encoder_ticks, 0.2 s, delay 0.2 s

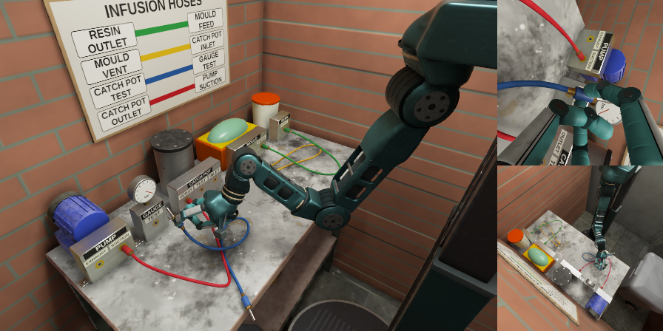R joints -36 16 114 20 -107 21, 468 345 139, 65 59 -49, 62 -3 78, 24, tips 0 30 106, 13 7 149, -14 8 150. Torso joints 710. Base. Camera -16 649 705, 53 -63 -57, -77 -64 0
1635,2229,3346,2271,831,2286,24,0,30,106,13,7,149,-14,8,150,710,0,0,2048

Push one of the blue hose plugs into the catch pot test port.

1663,2370,3029,2307,821,2415,9,0,30,106,2,1,142,-2,2,142,710,0,0,2048
